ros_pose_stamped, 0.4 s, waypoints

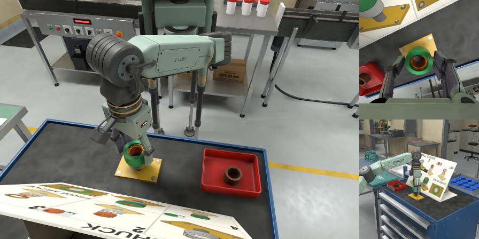R 797 -153 77, 0 0 -100, -62 -79 0, 68. Base. Camera 1113 -79 504, -70 7 -71, 8 100 2
pose: {position: {x: 0.7968, y: -0.1526, z: 0.0774}, orientation: {x: -0.945, y: 0.327, z: 0.000, w: 0.001}}
gripper: {position: 0.0678}
base: {forward: 0.0000, left: 0.0000, turn_left: 0.000}

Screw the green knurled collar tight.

pose: {position: {x: 0.7966, y: -0.1521, z: 0.0781}, orientation: {x: -0.993, y: 0.117, z: 0.000, w: 0.002}}
gripper: {position: 0.0459}
base: {forward: -0.0001, left: 0.0001, turn_left: 0.000}
